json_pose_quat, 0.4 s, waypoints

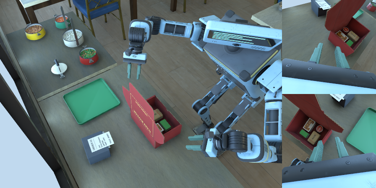R 652 -175 249, 37 38 -84, 72 -69 0, 35. L 629 253 184, 49 -67 -57, -80 -60 2, 35. Base. Camera 1077 587 1175, -33 -54 -78, -84 55 -2
{"right": {"position": [0.652, -0.175, 0.249], "rotation": [0.107, -0.884, -0.376, -0.257], "gripper": 0.035}, "left": {"position": [0.629, 0.253, 0.184], "rotation": [0.216, 0.794, -0.391, 0.413], "gripper": 0.035}, "base": [0.000, 0.000, 0.000]}

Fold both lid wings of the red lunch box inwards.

{"right": {"position": [0.706, -0.182, 0.228], "rotation": [0.147, -0.831, -0.471, -0.255]}, "left": {"position": [0.706, 0.177, 0.234], "rotation": [0.152, 0.825, -0.478, 0.261]}}
